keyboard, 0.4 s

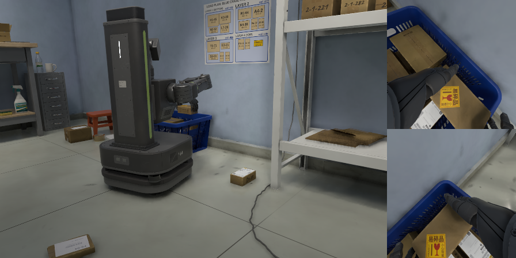R -37 311 2218, -35 63 69, 73 65 -23, 23, tips 58 73 73, 26 106 94, 5 113 100, -17 106 95, -38 90 82. L -76 312 2254, 72 63 -29, 29 -65 -70, 23, tips 57 -74 72, 26 -105 94, 4 -113 100, -17 -106 95, -38 -89 82. Base. Camera 673, -1 22 97, 100 3 0

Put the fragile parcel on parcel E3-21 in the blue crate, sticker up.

R> x4 ring 1 1 0 L> x15 B 10 10 0.0
